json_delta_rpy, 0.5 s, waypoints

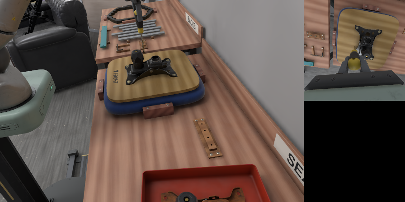R 537 309 308, 1 0 -100, 24 -97 0, 31. Base. Camera 492 -770 624, 4 81 -58, 99 -13 -11

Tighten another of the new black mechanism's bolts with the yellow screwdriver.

{"arm": {"position": {"x": -85.7, "y": -0.7, "z": -28.2}, "rotation": {"roll": -0.1, "pitch": 0.3, "yaw": 26.1}, "grip": 0.20}, "base": {"forward": 0.0, "left": -0.2, "turn_left": 0.0}}
